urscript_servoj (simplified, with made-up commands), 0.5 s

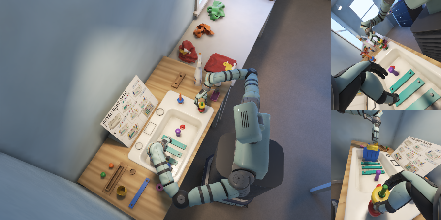R joints -6 74 18 129 123 -76 29, 346 -289 194, -22 38 -90, 87 50 -1, 37, tips 13 11 105, 18 61 105, 4 59 105. L joints 84 49 -60 86 142 -88 -25, 500 69 230, -2 1 -100, 22 98 0, 51, tips 13 -7 104, 18 -71 105, 4 -71 105. Torso joints 231. Base. Camera 299 498 1597, 18 -44 -88, -97 -24 -8
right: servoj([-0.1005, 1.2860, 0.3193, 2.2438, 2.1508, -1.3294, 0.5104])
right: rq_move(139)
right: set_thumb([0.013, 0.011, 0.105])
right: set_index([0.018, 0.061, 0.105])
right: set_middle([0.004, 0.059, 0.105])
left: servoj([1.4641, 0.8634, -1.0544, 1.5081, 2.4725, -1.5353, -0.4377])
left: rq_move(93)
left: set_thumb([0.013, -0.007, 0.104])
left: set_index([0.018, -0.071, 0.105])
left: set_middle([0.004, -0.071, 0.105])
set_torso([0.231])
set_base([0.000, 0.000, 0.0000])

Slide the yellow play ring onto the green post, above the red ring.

right: servoj([-0.1063, 1.2112, 0.2286, 2.2213, 2.0490, -1.2983, 0.4428])
right: rq_move(185)
right: set_thumb([0.013, 0.019, 0.104])
right: set_index([0.018, 0.057, 0.105])
right: set_middle([0.004, 0.055, 0.104])
left: servoj([1.4232, 1.0789, -1.0714, 1.5790, 2.5180, -1.4558, -0.2824])
left: rq_move(65)
left: set_thumb([0.013, -0.003, 0.104])
left: set_index([0.018, -0.075, 0.105])
left: set_middle([0.004, -0.076, 0.105])
set_base([0.000, 0.000, -0.0002])
